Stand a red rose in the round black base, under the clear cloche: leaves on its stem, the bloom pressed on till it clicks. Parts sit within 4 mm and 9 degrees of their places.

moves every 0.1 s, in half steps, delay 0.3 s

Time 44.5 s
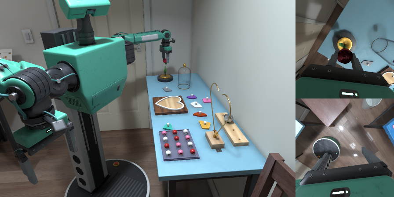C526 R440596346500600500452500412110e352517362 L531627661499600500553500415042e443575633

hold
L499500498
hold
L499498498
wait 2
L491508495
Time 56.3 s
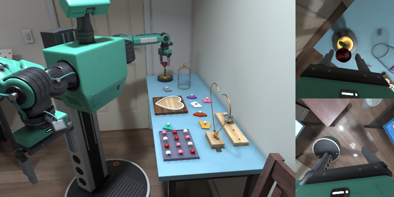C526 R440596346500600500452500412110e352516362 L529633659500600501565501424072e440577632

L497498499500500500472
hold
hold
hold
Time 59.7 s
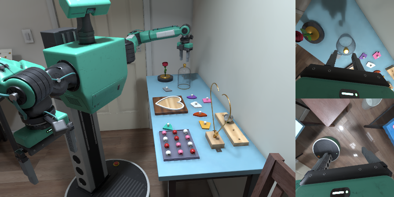C526 R440596346500600500452500412110e352516362 L563613617500600501566501424048e473572636

L498500501
hold
hold
hold
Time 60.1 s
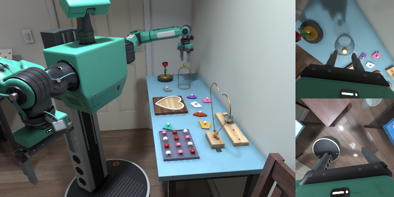C526 R440596346500600500452500412110e352516362 L563614616500600501565501424048e473572636

hold
hold
L496498501
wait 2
L497498499
hold
L497500499
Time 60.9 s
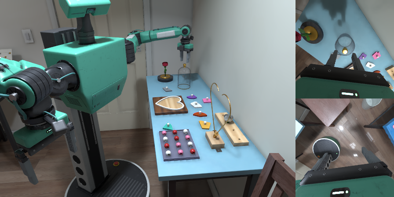C526 R440596346500600500452500412110e352516362 L563614617500600501565501424048e473572636

L498514501
L496530501
L498534501
L497530499
L497520499
L497512499
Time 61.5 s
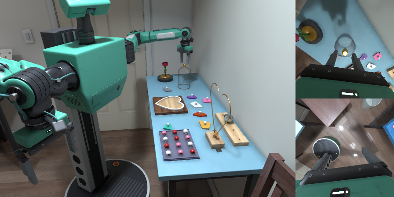C526 R440596346500600500452500412110e352516362 L563618617499600501565501424048e473572636

hold
hold
L498498501500500500465
hold
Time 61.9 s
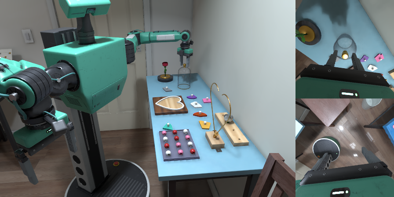C526 R440596346500600500452500412110e352516362 L563623617500600501565501424048e472572636

hold
hold
hold
hold
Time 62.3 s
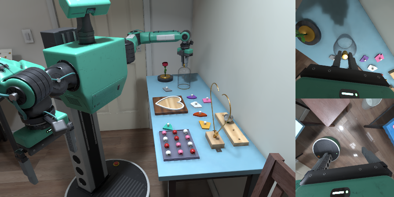C526 R440596346500600500452500412110e352516362 L563623617500600501565501424021e472572636

L498482501e500508500
L496464501
L495442504
L490424508
Re500498500 L478412522e487472501
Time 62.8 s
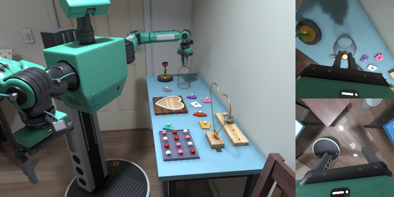C526 R440596346500600500452500412110e352517362 L563619617500600501565501424020e472573636

L467412537e468444500
L457416549e454424497
L451424556e445416492
L448434564e438416486
